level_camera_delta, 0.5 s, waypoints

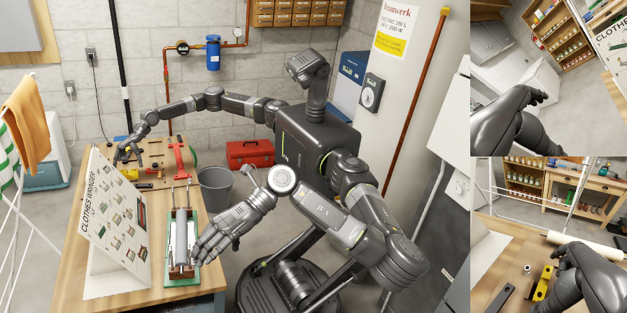R -424 808 1178, 8 90 -44, -98 0 -19, 63, tips 15 -6 124, 15 101 125, 6 44 74, -10 40 66, -21 39 60. L -25 609 547, -29 94 -19, 78 34 52, 96, tips 15 12 123, 21 -106 124, 4 -106 125, -13 -107 122, -28 -104 102. Base. Camera 881, 2 54 84, 100 -3 0

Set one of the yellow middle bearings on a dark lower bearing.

R499527500500501500485t500511500i500488500m500500500r500500499l500500500 L500499500 B500500500
